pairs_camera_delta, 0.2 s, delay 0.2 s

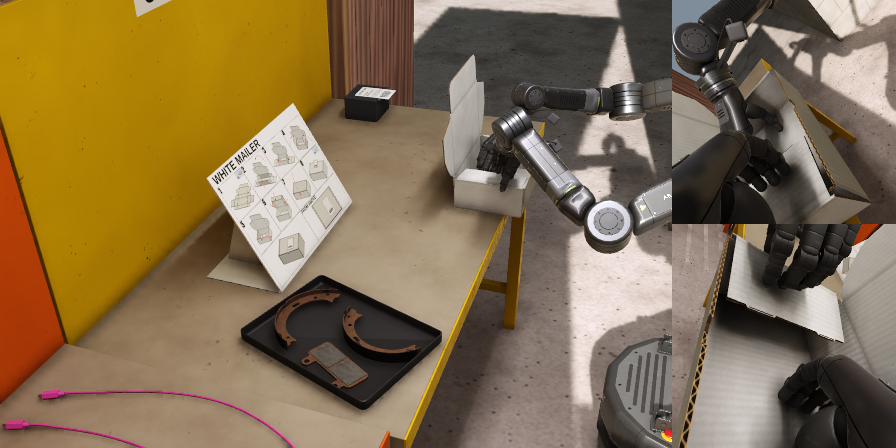R 445 -129 2074, 4 85 52, -78 36 -52, 50, tips 14 16 124, 20 81 125, 4 81 125, -13 82 122, -27 83 109. L 420 -109 1898, -12 79 60, -38 52 -77, 51, tips 15 -14 125, 21 -82 126, 4 -79 125, -12 -80 122, -27 -81 109. Base. Camera 1810, -5 -85 -52

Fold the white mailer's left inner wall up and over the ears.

R: position x=+4 y=+11 z=+9 rotation rx=+0.4 ry=+0.2 rz=-0.7 grip=+2 thumb thumb_x=+1 thumb_y=-2 thumb_z=+1 index index_x=+0 index_y=-1 index_z=+0 middle middle_x=+0 middle_y=+0 middle_z=+0 ring ring_x=+0 ring_y=+1 ring_z=+0 little little_x=+0 little_y=+0 little_z=+0 | L: position x=-6 y=+24 z=+15 rotation rx=-2.3 ry=+0.8 rz=+1.9 grip=-12 thumb thumb_x=+0 thumb_y=-6 thumb_z=+0 index index_x=-1 index_y=+6 index_z=+0 middle middle_x=+0 middle_y=+8 middle_z=+0 ring ring_x=+0 ring_y=+8 ring_z=+0 little little_x=+0 little_y=+8 little_z=+0 | base forward=+0 left=+0 turn_left=+0.0
